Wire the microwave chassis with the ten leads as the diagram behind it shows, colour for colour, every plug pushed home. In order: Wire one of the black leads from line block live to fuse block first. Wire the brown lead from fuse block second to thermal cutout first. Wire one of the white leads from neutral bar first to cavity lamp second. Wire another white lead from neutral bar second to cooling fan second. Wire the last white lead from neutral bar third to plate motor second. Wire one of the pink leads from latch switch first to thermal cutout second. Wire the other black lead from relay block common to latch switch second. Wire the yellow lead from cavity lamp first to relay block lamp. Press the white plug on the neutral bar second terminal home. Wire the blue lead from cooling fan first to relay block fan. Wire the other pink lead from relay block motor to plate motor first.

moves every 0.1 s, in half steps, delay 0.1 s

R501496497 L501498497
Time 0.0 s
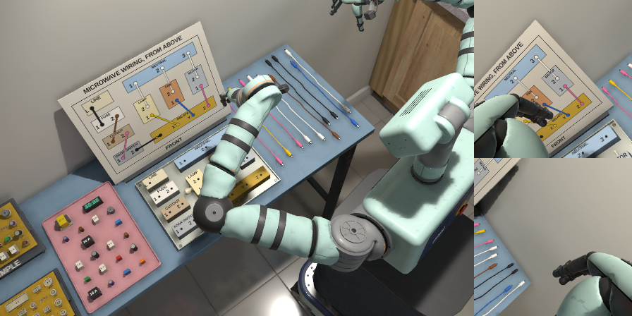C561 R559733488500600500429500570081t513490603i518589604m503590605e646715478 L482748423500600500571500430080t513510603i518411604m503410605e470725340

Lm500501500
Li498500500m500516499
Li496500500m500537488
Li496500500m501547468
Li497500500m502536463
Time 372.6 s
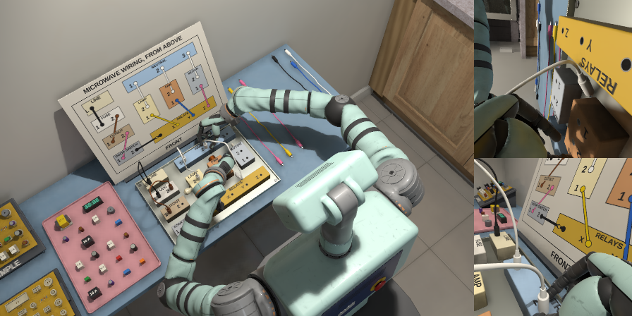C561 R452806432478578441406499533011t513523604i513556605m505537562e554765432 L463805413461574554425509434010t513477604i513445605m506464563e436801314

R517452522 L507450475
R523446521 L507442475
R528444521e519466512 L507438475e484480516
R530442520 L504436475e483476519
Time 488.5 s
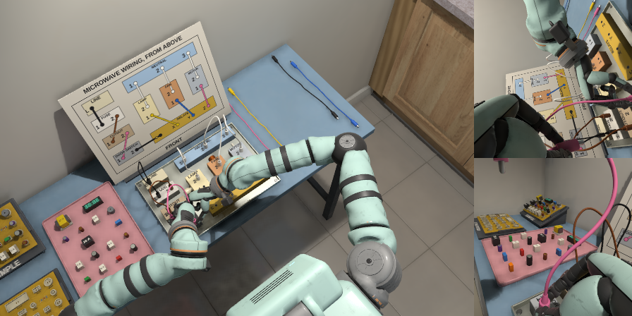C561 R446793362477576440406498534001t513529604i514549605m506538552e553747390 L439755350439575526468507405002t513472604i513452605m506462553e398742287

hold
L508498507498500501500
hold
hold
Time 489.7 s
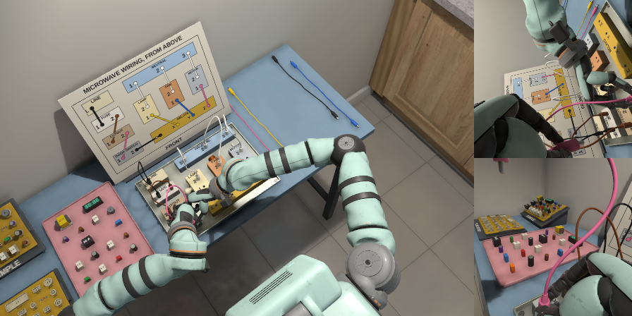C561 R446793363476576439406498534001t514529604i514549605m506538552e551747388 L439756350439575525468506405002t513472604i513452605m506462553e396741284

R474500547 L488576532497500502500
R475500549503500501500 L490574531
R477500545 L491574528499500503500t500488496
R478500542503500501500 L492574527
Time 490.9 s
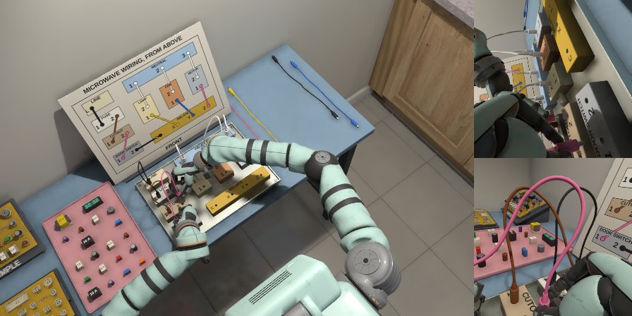C561 R433801387476578442406496533001t514529604i514549605m506538552e536760384 L434800366437574522468501405002t513471604i513452605m506462553e401771284

hold
hold
R509496483504500502500 L506496483498500497500
R513496470503500505500 L511496471496500493500
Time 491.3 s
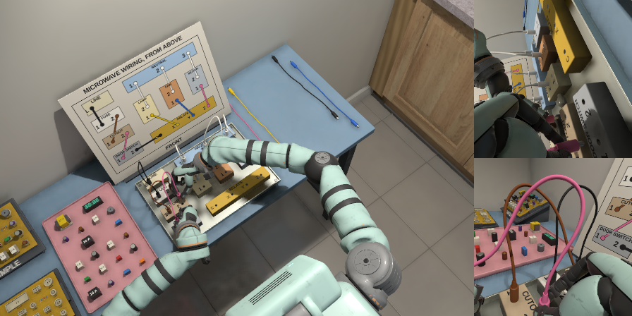C561 R434801386476578442406495533001t514529604i514549605m506538552e536761384 L434800366437575522468501405002t513471604i513452605m506462553e402772283

R510496476e514496504 L509498479
Rt500511496 L505498493
L501498497
R502498499
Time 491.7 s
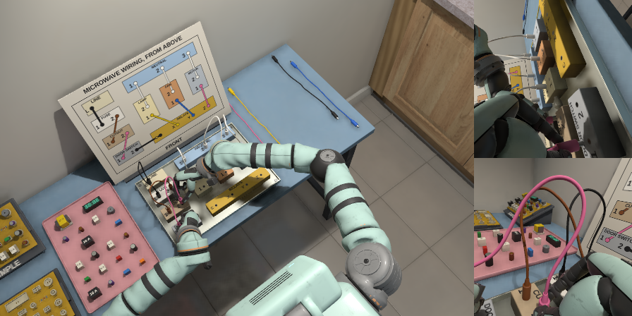C561 R435801383474578443406493533001t514530604i514549605m506538552e540759385 L436801362439577521468500405002t513471604i513452605m506462553e401773282

hold
hold
R501498497 L502498496499500498500
R501502497 L502502496
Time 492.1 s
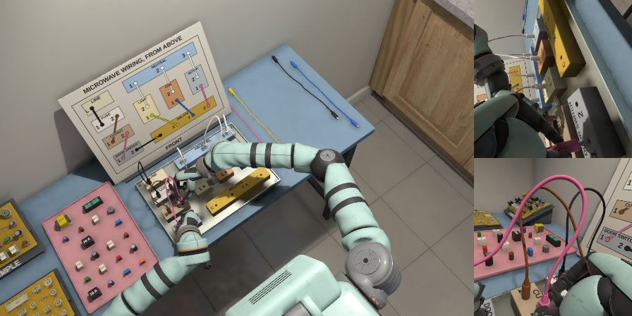C561 R435801383474578443406493533001t514530604i514549605m506538552e540760385 L436801362439577521468500405002t513471604i513452605m506462553e401773282

R501504497 L502504499499500498500
R501504497 L502504499
R501504497 L501504497
R502504496 L501504497
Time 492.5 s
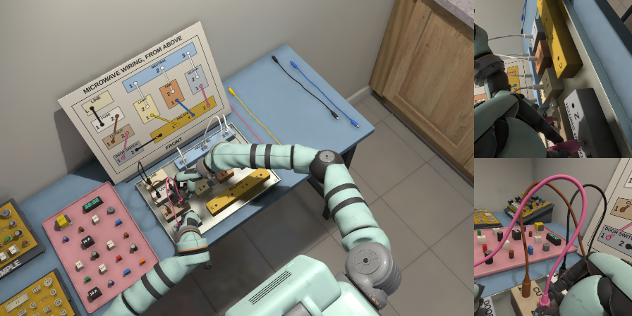C561 R435802383474578443406493533001t514530604i514549605m506538552e539760384 L436802362440578520468500405002t513471604i513452605m506462553e401773281

R502504496 L501504497
R502504499 L501504497
R502506499 L499506498
R502506499 L498506497
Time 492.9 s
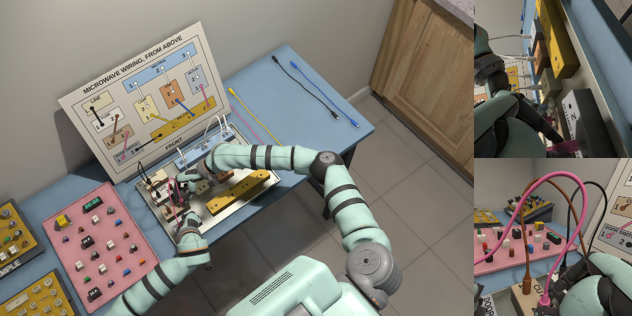C561 R435803383474578443406493533001t514530604i514549605m506538552e539761384 L436803362440578520468500405001t512471604i513452605m506462553e401774281

hold
L499504498
L499504498
hold
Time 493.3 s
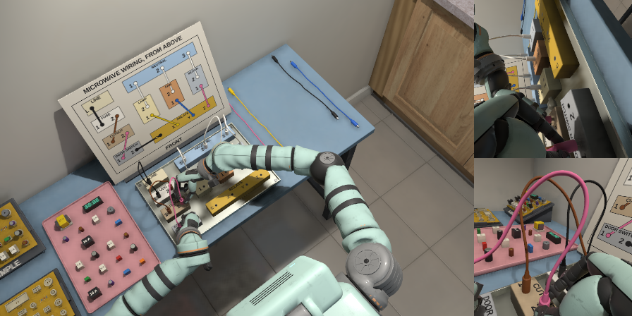C561 R435804383474578443406493533001t514530604i514549605m506538552e539762384 L436803362440577520468500405001t511471604i513452605m506462553e401774281

Lt504488497
Rt501512496i502486494 Lt504487496i502513495
R498504497t501513496 L499504498t504486495i502514494
R498506497 L499506498
hold
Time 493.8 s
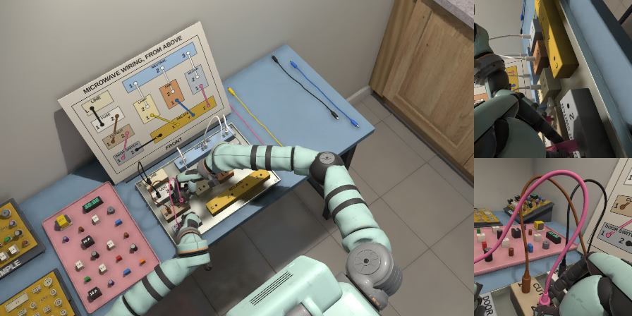C561 R435804383474578443406493533001t515530604i515549605m506538552e539762384 L436804362440577520468500405001t512471604i513452605m506462553e401774281

hold
L499506498
L497508499t505480492i504520491
L497510499t506477490i505523489
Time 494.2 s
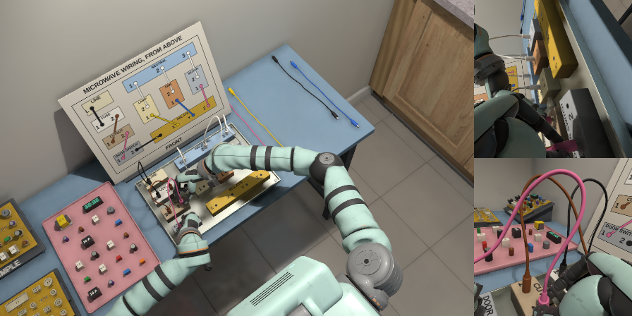C561 R435804383474578443406493533001t515530604i515548605m506538552e539762384 L436804362440577520468500405001t511471604i513452605m506462553e401774281

L499512498t506477490
L499512498t506477490i505524488
L498514497
L498516497
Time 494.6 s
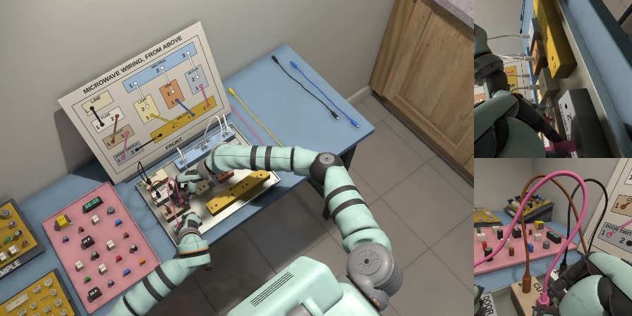C561 R435804383474578443406493533001t515530604i515549605m506538552e539762384 L436805362440577521468500405000t511470603i513452605m506462553e401775281

L496514498
hold
hold
R501506497 L497504499
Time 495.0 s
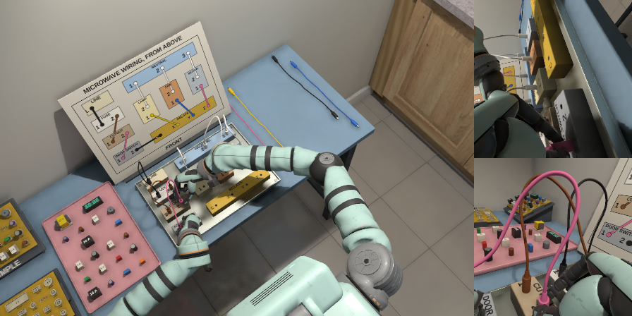C561 R435804383474578443406493533001t515530604i515549605m506538552e539762384 L436806362440577520468500405000t511470604i513452605m506462553e401776280

R499506498t500518493i502482492 L498502501t507478490i505522489
R499508498t500519492i502481491 L498500501t507478491i504521490
L498498501
R500508500 Lt506479492i504520491
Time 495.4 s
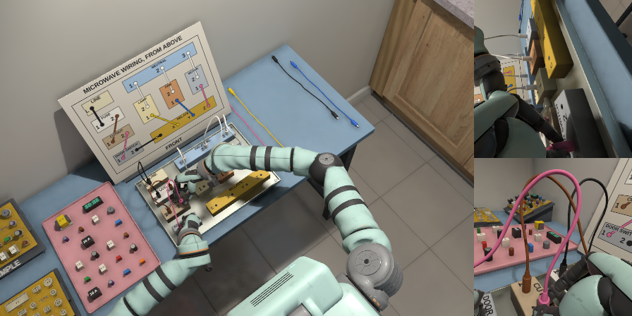C561 R435804383474578443406493533001t515530604i514548605m506538552e539763384 L436806362440577520468500405001t512470604i513452605m506462553e401775280

R502508499
L500500500t505479492
Rt497517493i502480491 Li504519492
Li504518492
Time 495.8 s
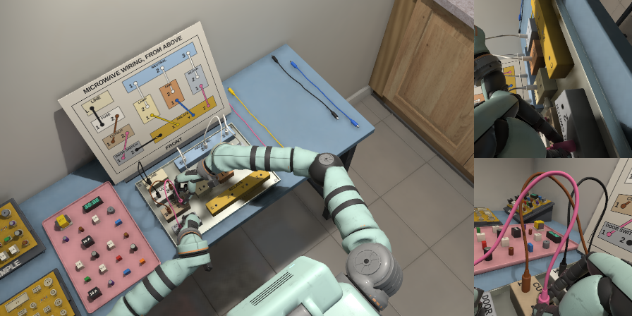C561 R435804383474578443406493533000t516531604i515549605m506538552e539763384 L436806362440578520468500405001t512471604i514453605m506462553e401775280

Rt497518493
R502510499t498518493
R502514499i502479490
R502516499
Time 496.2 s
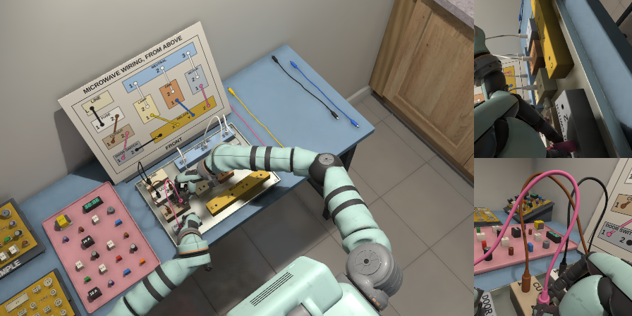C561 R435805383474578443406492533000t516531604i515549605m506538552e539763384 L436806362440578520468500405001t512471604i513453605m506462553e401775281

hold
R501510497
hold
hold
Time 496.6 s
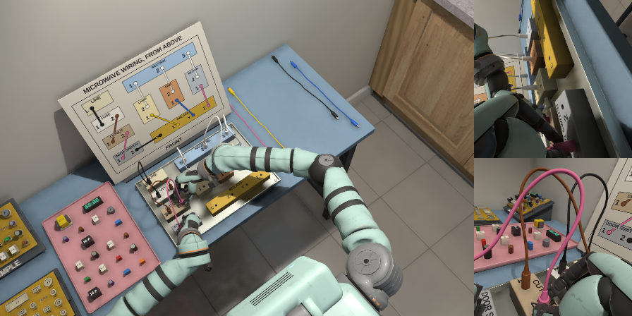C561 R435806383474578443406493533000t516530604i515549605m506538552e539764384 L436806362440578520468500405001t512471604i513453605m506462553e401775281

R499502498 L498498501
R499498498t498514495i501484493 Lt505484494i503514494
Rt499505498i500495498 L501498502t502494498i501505498
Rt501500500i501501500 Lt499500500i500499500
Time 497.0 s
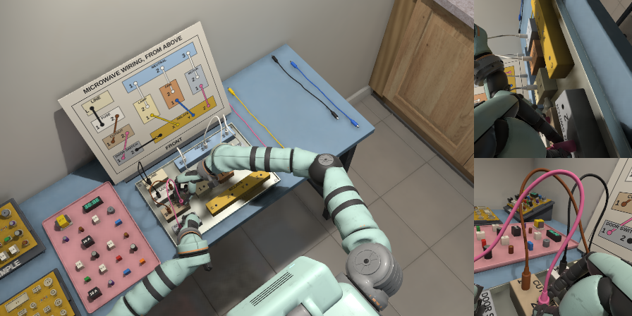C561 R435805383474578443406493533001t515530604i515548605m506538552e539763384 L436806362440578520468500405001t513471604i513453605m506462553e401775281

Rt501499500i501502500 L500498500t500501500i499498500
Rt501499500i501502500 Lt500501500i499498500
Rt500498500i500502500 Lt500501500i499497500
Rt499496499i500504500m500499502 Lt500504499i499494500m500500501
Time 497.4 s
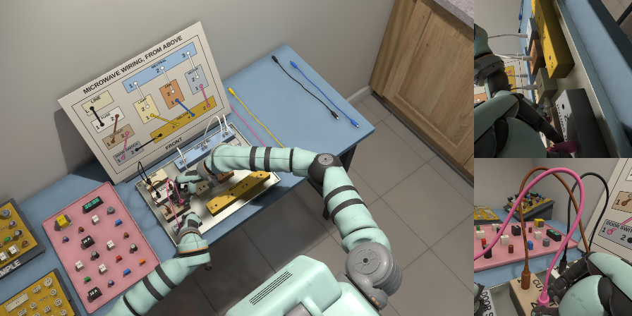C561 R435806383474578443406493533004t516527604i515551605m506538552e539763384 L436806363440578520468500405005t512474605i513451605m506462553e401775281

Rt498495500i499504501m500499505 Lt500504499i499494500m500499503
Rt497496500i498504500m500498506 Lm500501504
Ri498502500m500499506 Lt501501500m500502507
R503492501m500500505 L503494498i500499500
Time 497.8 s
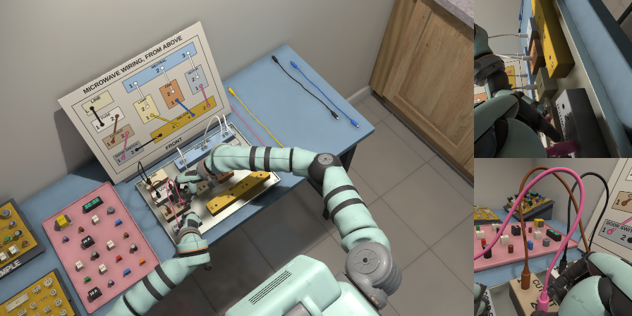C561 R435806383474578443406493533010t515523604i514555605m506537557e539763384 L436806363440578520468500405012t512478604i513445605m506462556e401775281

R505476509t499500500 L513478495m499499503
R510456517 L522458490m499500502
R514438520m500500501 L526438490e501472522
R513426518502500499500 L525424491m500500501
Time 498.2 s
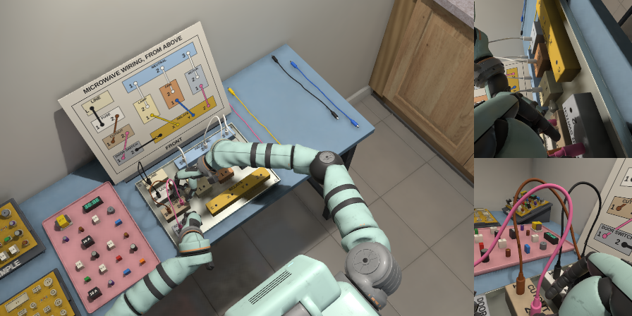C561 R436801386474578443406493533011t513522604i513556605m506537561e540761384 L438801362440578520468500405012t513478604i513444605m505463561e402774282

R509422516 L522424490499500498500m500500501
R508424514504498500500 L520426491498502497500
R508432509509494500500e498458504 L520432491494504494500
R507440508513492499500 L519440489492506491500
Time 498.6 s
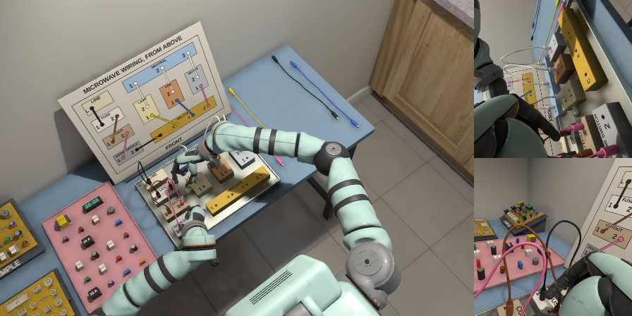C561 R438785390475579445406493533011t513522604i513556605m506536562e542752386 L443785360442579520467500406011t513478604i513444605m505464562e402766288

R506450503520492498500 L519452489490508487500
R505460502522490499500 L517464490488510484500
R503474498527488499500 L516476488486510480500
R504482495530486499500 L516484488483512478500
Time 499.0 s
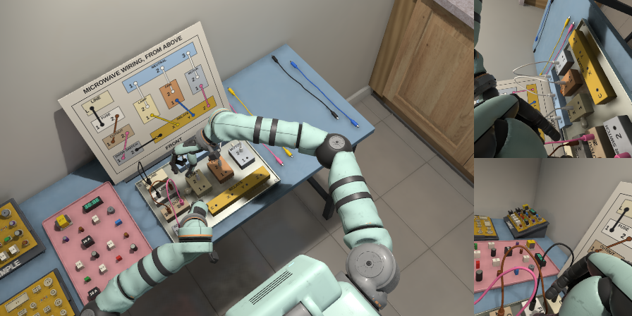C561 R439775392479586454404489525011t513522604i513556605m506536562e542743387 L447775358451585518461496408011t513478604i513444605m505464562e402758290

R506486494531484498500 L518486487483514478500
R506488494531484498500 L518488487484514477500
R504486495533486497500 L517490490484514477500
R504486495533486497500 L517490490483514478500
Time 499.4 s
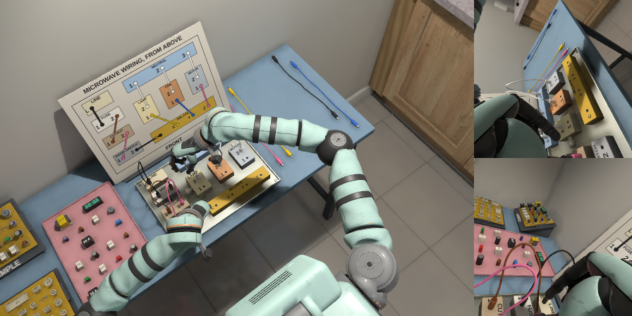C561 R440772392484595474402486511011t513522604i513556605m506536562e542739387 L452773356467594510451492413011t513478604i513444605m505464562e401756290

R506488494531484498500 L516488488483514478500
R506488494531484498500 L516490488484514477500
R506488494531486498500 L519490489484514477500
R506488494531486498500 L519490489483514478500
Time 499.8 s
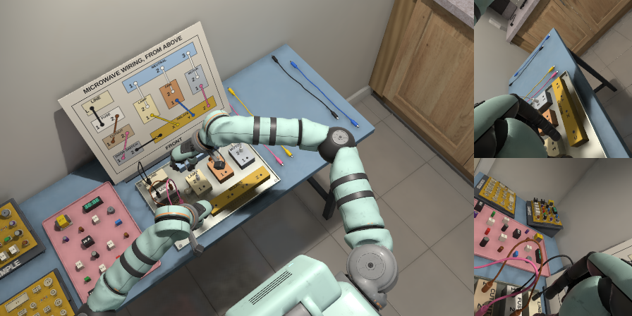C561 R442770392487599497401487496011t513522604i513556605m506536562e543736387 L456771353485599500440491420011t513478604i513444605m505464562e401756289

R506488494531484498500 L517490490483512478500
R506490494530484497500 L517492490484512477500e508516507
R506490494530486497500e499484498 L516492488484514477500e511518507
R506488494531486498500e503484498 L518490487483514478500
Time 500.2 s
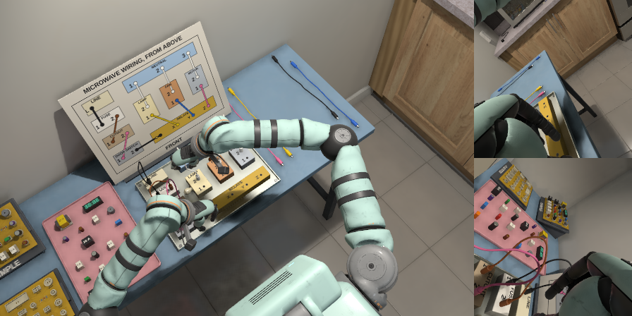C561 R443768392488597519402491482011t513522604i513556605m506536562e543733387 L461769351502599488431493428011t513478604i513444605m505464562e402758291

R506490494531486498500 L519492489483514478500
R506490494531486498500 L519492489483514478500
R506490494531484498500 L519492489483514478500
R506490494529486498500 L517492490485512478500
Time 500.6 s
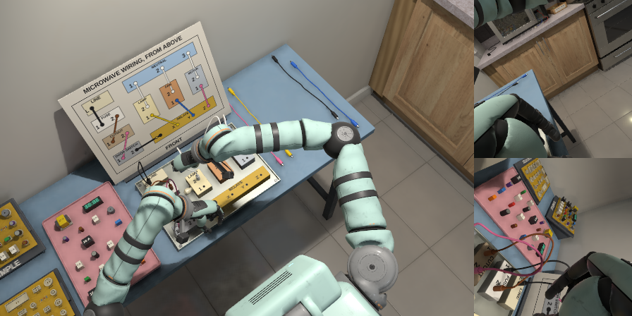C561 R444766392485590541405498470011t513522604i513556605m506536562e545730386 L465768348517595474422496437011t513478604i513444605m505464562e404759292

R504494495518492499500 L510494494492508486500
R502496496 L502496496497502495500
L501498497
hold
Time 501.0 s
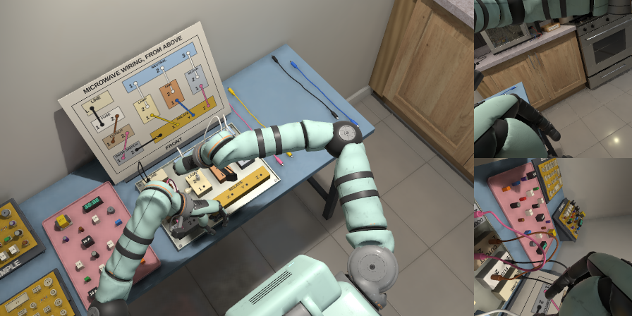C561 R444765392483584552407504463011t513522604i513556605m506536562e546729386 L467767347525591466419501442011t513478604i513444605m505464562e405761293

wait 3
L500498496
hold
L501498497
hold
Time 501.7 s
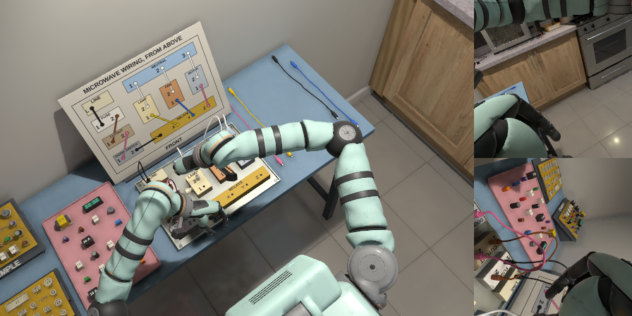C561 R444765392483584552407504464011t513522604i513556605m506536562e546729386 L467767347525591466419501442011t513478604i513444605m505464562e405761293

hold
B500499500
B502493500
B504486500
R505498504500500500500 B505479500
B506471500
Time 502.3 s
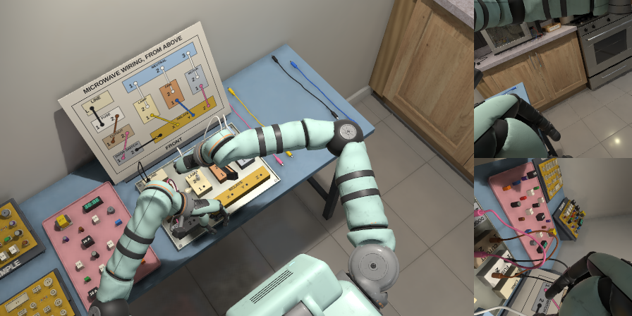C561 R445765394483584552407504464011t513522604i513556605m506536562e547729389 L469767349525591466419501442011t513478604i513444605m505464562e407761296

R508498502 B508464501
B510458501
B511453500
B513448500
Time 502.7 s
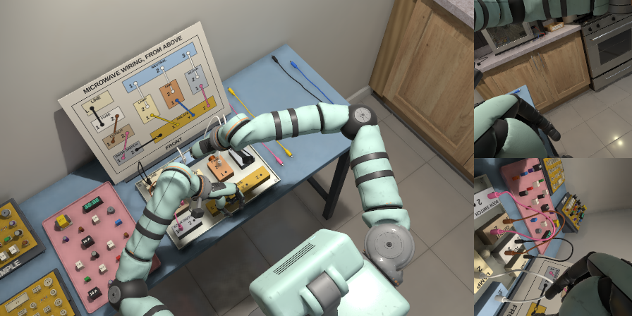C561 R456765406483584552407504463011t513522604i513556605m506536562e558729400 L480767361525591466419501442011t513478604i513444605m505464562e418761307

B514443500
B514439500
B515436501
B516434501
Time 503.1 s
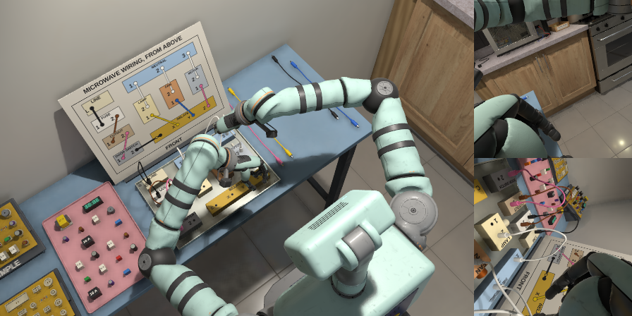C561 R473765425483584552407504463011t513522604i513556605m506536562e574729420 L496767380525591466419501442011t513478604i513444605m505464562e434761327

B516432500
B516432500
B516433501
B516433501
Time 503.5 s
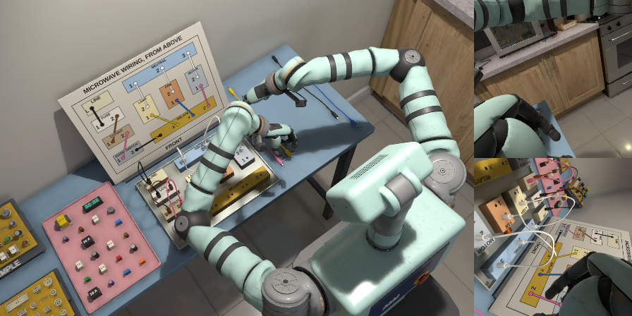C561 R494765449483584552407504463011t513522604i513556605m506536562e594729443 L517767404525591466419500441011t513478604i513444605m505464562e455761350

B515435500
B514439500
B514442500
B513445501
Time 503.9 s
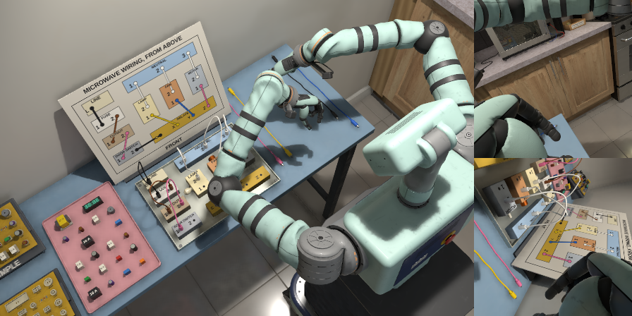C561 R513765471483584552407504463011t513522604i513556605m506536562e614729466 L536767426525591466419500441011t513478604i513444605m505464562e474761372

B511451501
B510456500
B509462500
B508469500
